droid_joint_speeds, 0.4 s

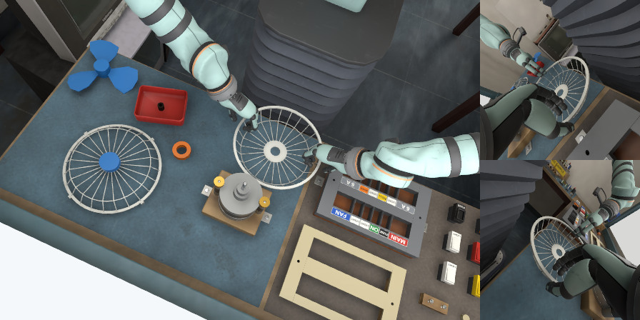R joints 86 46 -125 113 6 -10 73, 335 -87 53, 0 0 -100, 13 99 0, 21, tips 13 22 104, 20 57 106, 5 56 106. L joints 57 56 -85 104 108 -42 -42, 361 124 52, 0 1 -100, 13 99 1, 23, tips 13 -22 105, 20 -57 105, 5 -57 105. Torso joints 299. Base. Camera 714 -15 756, -38 -5 -93, -38 92 11

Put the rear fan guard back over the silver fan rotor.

[-0.12, -0.04, 0.04, -0.10, -0.04, 0.01, -0.04, 0.73, 0.000, 0.000, 0.000, 0.000, 0.000, 0.000, 0.000, 0.000, 0.000, -0.07, -0.06, 0.00, -0.10, -0.01, 0.02, -0.08, 0.72, 0.000, 0.000, 0.000, 0.000, 0.000, 0.000, 0.000, 0.000, 0.000, 0.000, 0.000, 0.000, 0.000]
